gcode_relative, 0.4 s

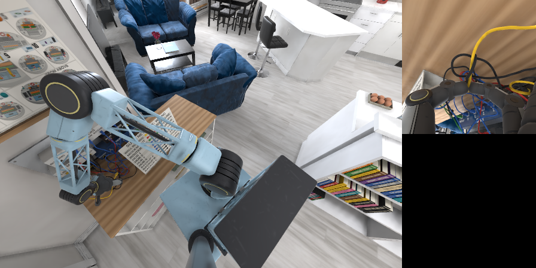R 517 439 930, 35 -21 -91, 63 78 6, 0, tips 0 -13 158, 30 128 154, 0 9 160, -30 128 154. Base. Camera -7 158 1808, 41 -35 -84, -65 -76 0

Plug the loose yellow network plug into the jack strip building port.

G91 G1 X-5.5 Y4.9 Z-17.1 A0.7 B-1.1 C-6.9 S0.0
